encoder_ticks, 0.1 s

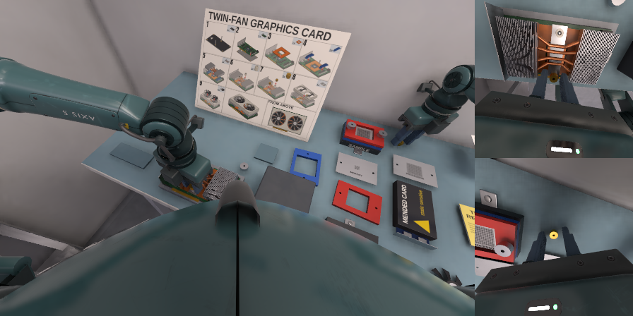R joints 68 63 -77 64 84 -80 -5, 496 -513 19, 0 0 -100, 10 -99 0, 32. L joints 96 36 -112 127 -97 72 -120, 323 110 55, 0 0 -100, -52 -86 0, 25. Torso joints 361. Base. Head 0 54. Camera 102 0 477, 58 0 -81, 0 -100 0
2826,2761,1177,2773,3004,1136,1985,32,3145,2457,775,3498,945,2871,687,25,361,0,0,2048,2049,2667

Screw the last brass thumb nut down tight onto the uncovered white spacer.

2821,2760,1177,2770,3003,1140,1984,32,3145,2457,775,3498,945,2871,687,25,361,0,0,2048,2048,2667
